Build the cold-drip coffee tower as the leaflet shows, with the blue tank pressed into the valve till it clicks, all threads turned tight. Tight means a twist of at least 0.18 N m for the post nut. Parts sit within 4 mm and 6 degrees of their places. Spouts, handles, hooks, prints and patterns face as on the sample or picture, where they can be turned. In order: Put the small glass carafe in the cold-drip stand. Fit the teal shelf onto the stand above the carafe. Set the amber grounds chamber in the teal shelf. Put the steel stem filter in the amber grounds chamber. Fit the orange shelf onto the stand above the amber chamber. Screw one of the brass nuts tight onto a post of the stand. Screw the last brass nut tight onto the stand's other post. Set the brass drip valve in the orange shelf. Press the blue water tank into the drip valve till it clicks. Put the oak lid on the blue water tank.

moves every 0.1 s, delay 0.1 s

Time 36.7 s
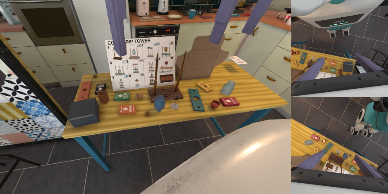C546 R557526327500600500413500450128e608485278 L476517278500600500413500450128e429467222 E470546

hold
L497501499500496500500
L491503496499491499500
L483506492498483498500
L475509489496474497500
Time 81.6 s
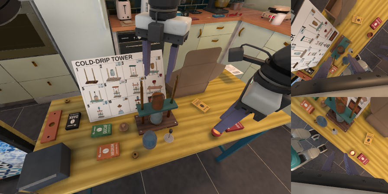C546 R557580294493600506569500573038e625520250 L509556326500600500588500452067e440498296 E508546

R459524515498500498500 L449500486503500498500
R460524515498500498500 L448501486502500498500
R463523514498500498500 L448501486502500499500
R466521513499500498500 L448502486503500499500
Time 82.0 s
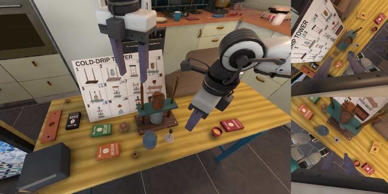C546 R539591300497600502569501572038e610520268 L488554320503600505588500452067e416497291 E508546

R474515509 L448503486503500499500e449510473
R484510506500500499500 L449503486502500499500e451513470
R493504503 L449502486502500499500e454517468
R498501501 L448503486502500499500
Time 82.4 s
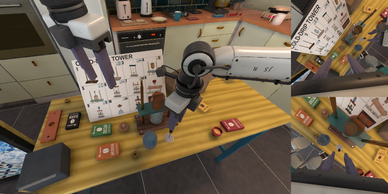C546 R528597304500600500569500572038e598523278 L465555314506599511588500452067e393501280 E508546

L448504486503500499500
L449504487503500499500
R500500500 L452503488502500499500
L456503489502500499500
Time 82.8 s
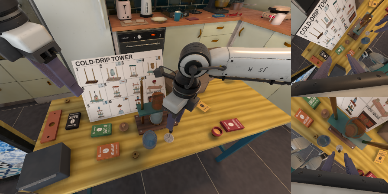C546 R527598305500600500569500572038e597523278 L443556308509598516587500452067e374513263 E508546

L466503492
L477502495501500500500
L489501498
hold
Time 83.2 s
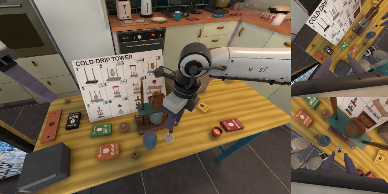C546 R527598305500600500569500572038e597523278 L428557305511598518587499451067e367524251 E508546

hold
hold
R500506500 L500500500
R500513500499500500500
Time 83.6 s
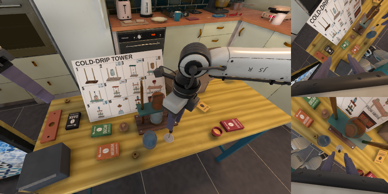C546 R527598305500600500569500572038e597523278 L427557304510598518587500451067e366524250 E508546

R500521500
R499524500
R500522499
R500517500
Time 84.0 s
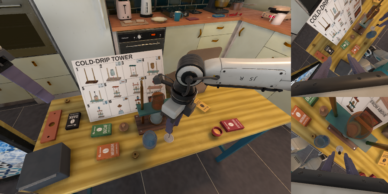C546 R527606305500600499569500572038e597527279 L427557304510598518587500451067e367524250 E508546

R500514500
R500511500
R500506500
hold
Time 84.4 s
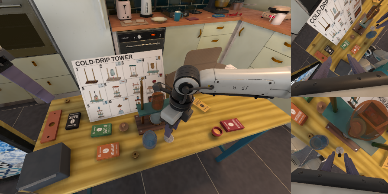C546 R527613304500600499569500572038e596531279 L427557304510598518587500451067e367524250 E508546

R500500500
hold
R500500500500500500472
hold
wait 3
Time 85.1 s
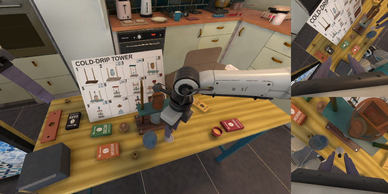C546 R527613304500600500569500572034e596531279 L427557304510598518587500451067e367524250 E508546

hold
R500499500
R500493500500501500497
R500485500
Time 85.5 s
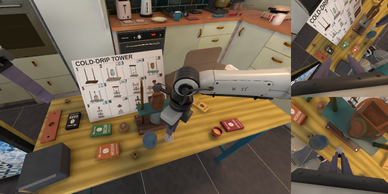C546 R527613304500600499570500572013e596531279 L427557304510598518587500451067e366524250 E508546

R499475500500500500500e502485498
R498466500e500479498
R496456501
R493450502
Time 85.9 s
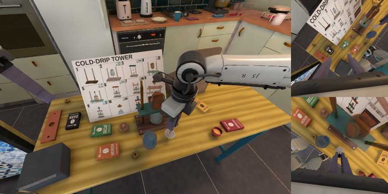C546 R526600305500600500570500572012e597525279 L427558304510598518587500451067e366524250 E508546

R491447502
R490447502500500500500
R490449504
R489453509
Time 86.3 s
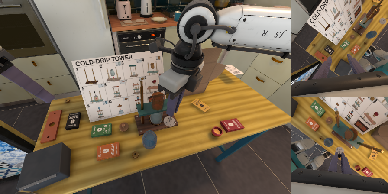C546 R523577306500600500570500572012e593514278 L427558304510598518587500451067e366524250 E508546

R487463520
R486476531
R487490537
R489500537
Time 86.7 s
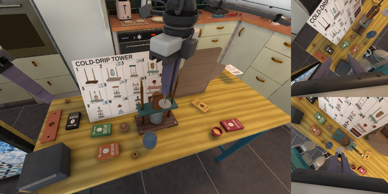C546 R517563316500600499570501572012e584508280 L427558304510598518587500451067e367524250 E508546

R492505530
R494505521
R497502511
R499501504
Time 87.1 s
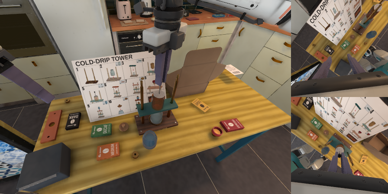C546 R513564327500600499570501572012e573509283 L427558304510598518587500451067e367524250 E508546

hold
R500500500501500500500
hold
hold
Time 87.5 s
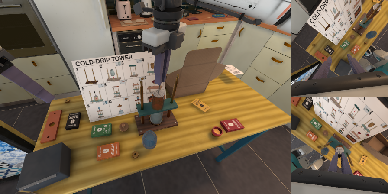C546 R513564327500600500570500572012e573509283 L427558304510598518587500451067e366524250 E508546

R500504500
R500508500
R500510500
R500510500
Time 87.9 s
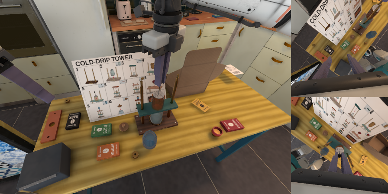C546 R513566327500600500570500572012e573510283 L427558304510598518587500451067e366524250 E508546

R500513500499500500500
R500516500
R500518500
R500518500
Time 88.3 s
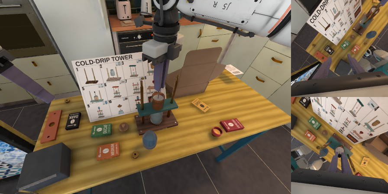C546 R513572327500600499570501572012e574513284 L427558304510598518587500451067e367524250 E508546

R500516500
R500515500
R500512500
R500509500
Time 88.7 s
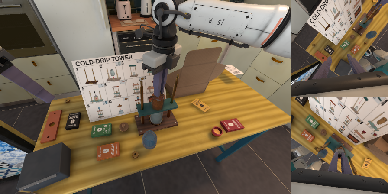C546 R513580327500600499570501572012e575516285 L427558304510598518587500451067e366524250 E508546

R500505500
hold
hold
R500500500500500500514 L495506502500498501515
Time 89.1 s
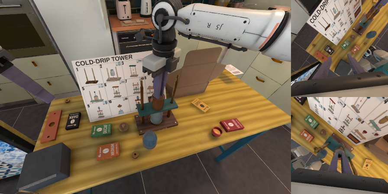C546 R513581327500600499570500572012e575517285 L427558304510598518587500451067e366524250 E508546

L490513504499495501500
L483522507498490501500
L476530510497487501500
L472536511496485501500
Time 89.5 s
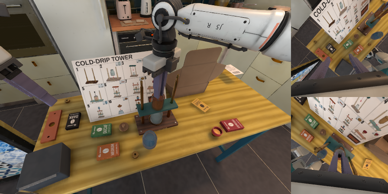C546 R513581327500600499570500572012e575518285 L421565307507598517592500461082e366527249 E508546

R499499500 L470538512496484502500
R500492500 L469538512496484502500
R501484500 L470538513496484501500
R505476497 L470539513497484501500
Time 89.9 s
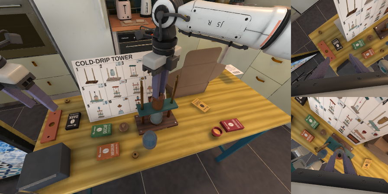C546 R513579327500600499570501572026e575517285 L408582312502599511599500484082e364532245 E508546

R512472493501500501500e513483492 L470539512497483501500
R525477486502500502500 L470538512496483500500
R536485479502500502500 L471538512496484500500
R541491476501500502500 L474536511497485500500
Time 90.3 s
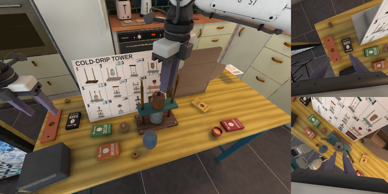C546 R521568323498600502570500572026e582511282 L395599317500600504600500510082e365533245 E508546

R542493475501500502500 L476532510497486500500
R543494474502500502500 L481524508498490500500
R543494474502500502500 L489515506499494500500e503497506
R544494474501500502500 L495507503500497500500e502497503
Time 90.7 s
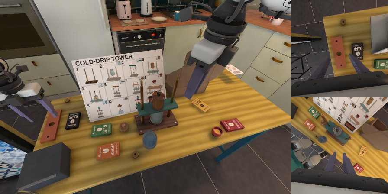C546 R540565312494600506570500572026e604511270 L385612321500600499596500527082e366533249 E508546

R544494474501500502500 Le501499500
R543494474501500502500
R543493474502500502500
R543493475502500502500
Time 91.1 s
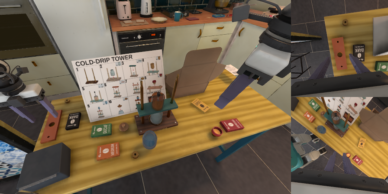C546 R559563301491599509570500572026e621514254 L384613322500600500596500529082e366533250 E508546

R543494475501500502500
R543494475501500502500
R542493475502500501500
R540493476502500501500
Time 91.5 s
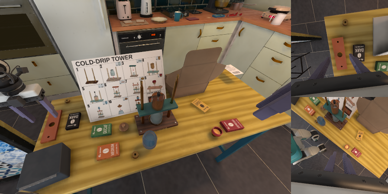C546 R578560290487598512570500572026e633521233 L384613322500600500596500529082e366533250 E508546

R536495478501500501500
R527496484500500501500
R517497490500500501500
R509499495
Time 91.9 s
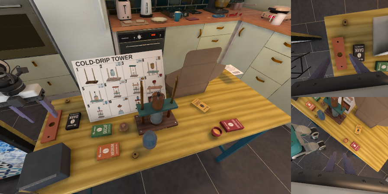C546 R591557281485598515570500572026e637527216 L384613322500600500596500529082e366533250 E508546

hold
hold
hold
hold
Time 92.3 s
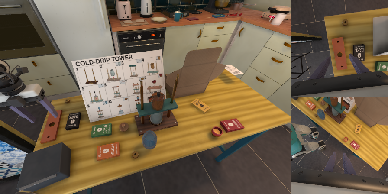C546 R593557280485598515570500572026e637528214 L384613322500600500596500529082e366533250 E508546

L501506499
L501513498500499500500
L501520498
L501524499
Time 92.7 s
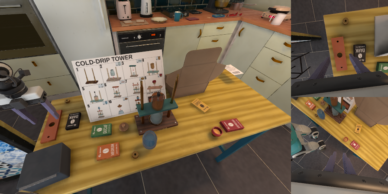C546 R593557281485598514570500572026e637527214 L385617321500600500595500530082e366533250 E508546

L500522499
L500517499501500500500
L500513500
L500511500
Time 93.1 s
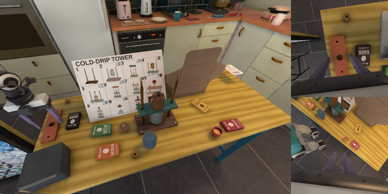C546 R593557281485598514570500572026e637527214 L385626321500600500595500530082e366534252 E508546

L500506500
L500502500
hold
hold
L500500500500500500466
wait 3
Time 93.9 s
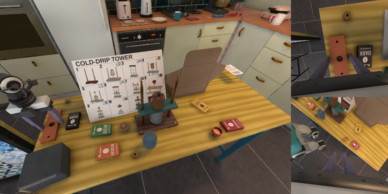C546 R593557281485598514570500572026e637527214 L385628321500600500595500530082e367535252 E508546

hold
hold
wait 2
L500499500
L500494500
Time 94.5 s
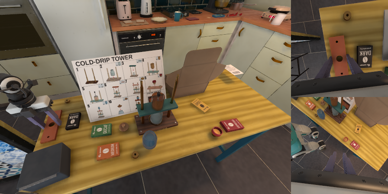C546 R593557281485598514570500572026e637527214 L385628321500600500595500530057e367535252 E508546

L501486500
L503476500500501500500
L506467500500502500500
L517463499500506500500
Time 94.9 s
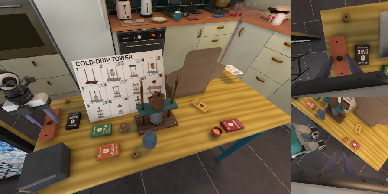C546 R593557281485598514570500572026e637527214 L385622321500600501596500529057e366534251 E508546

L528461499500511500500
Re499500500 L534462498499514500500e503490509
L538464498499515500500
L540465498500515500500
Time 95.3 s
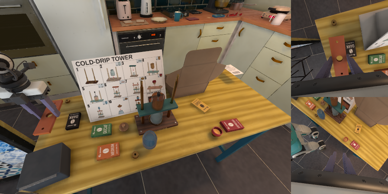C546 R593557281485598514570500572026e637527214 L396605320500600501599500515057e366532251 E508546

L540466497500516500500
L539466498499516499500
L539465498499515499500e512481521
L540465498500515500500
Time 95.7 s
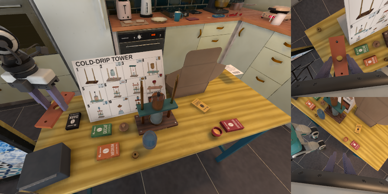C546 R593558281485598514570500572026e637528214 L413590319500600501600500491057e369527258 E508546

L540465498500516500500
L540466498500516499500
L539466498500515499500
L540467498500515500500
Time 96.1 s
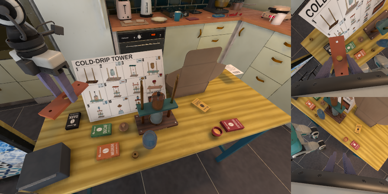C546 R593557281485598514570500572026e637527214 L431574318500600501595501468057e376517268 E508546

R500500500 L543469498500516500500e526475522
L545473498500517499500e529475521
L546476498500516499500
L547479499500516500500
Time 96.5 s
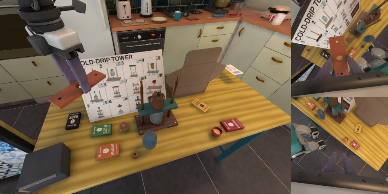C546 R593557281485598514570500572026e637527214 L450561317500600501584501445057e387507277 E508546

L549483499500517500500
L551488499500517499500
L552491500500516499500
L552495500500515500500e544489516
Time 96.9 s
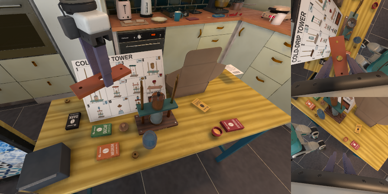C546 R593557281485598514570500572026e637527214 L471553317500600501567501426057e403500287 E508546

L552498500500515500500e545492514
L552499500500516499500e546496512
L552500500500516499500e547498510
L550500500500514500500
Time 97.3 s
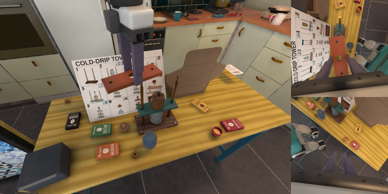C546 R593557281485598514570500572026e637527214 L494551317500600500548500412057e424496293 E508546

L545500500501513500500
L534500500501510499500
L522500500500507499500
L510500501
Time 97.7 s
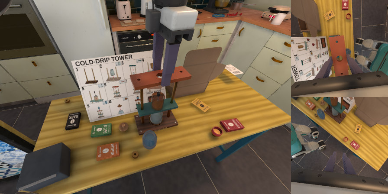C546 R593557281485598514570500572026e637527214 L513552317499600500530500405057e442497296 E508546

hold
L500500500
hold
L500500501
